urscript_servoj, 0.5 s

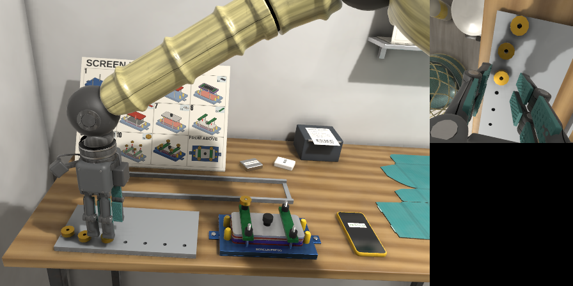R joints 115 4 50 88 -57 -58 11, 747 132 63, -2 -1 -100, 81 -59 -1, 40. Torso joints 643. Base. Camera 172 249 533, 76 -47 -46, -49 -87 7
servoj([2.0078, 0.0668, 0.8733, 1.5368, -0.9989, -1.0086, 0.1911])
rq_move(164)
set_torso([0.643])
set_base([0.000, 0.000, 0.0000])

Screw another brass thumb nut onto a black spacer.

servoj([1.9854, 0.0541, 0.8510, 1.5324, -1.0089, -0.9780, 0.1959])
set_base([0.000, 0.000, -0.0005])
